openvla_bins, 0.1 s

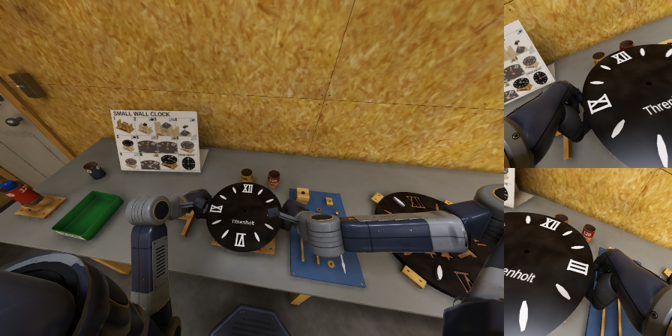R 97 178 566, -30 62 73, 24 -69 69, 0, tips 16 41 106, 19 50 107, 7 45 63, -10 43 56, -22 42 51. L -146 154 592, 32 68 66, -5 70 -71, 0, tips 16 -41 106, 19 -50 107, 6 -45 63, -10 -43 56, -22 -42 51. Base. Camera 635, 0 -71 -70

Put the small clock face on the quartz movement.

128 130 129 128 128 128 0 128 128 128 128 128 128 128 128 128 128 128 128 128 128 128 128 130 130 128 128 128 1 128 128 128 128 128 128 128 128 128 128 128 128 128 128 128 128 128 128
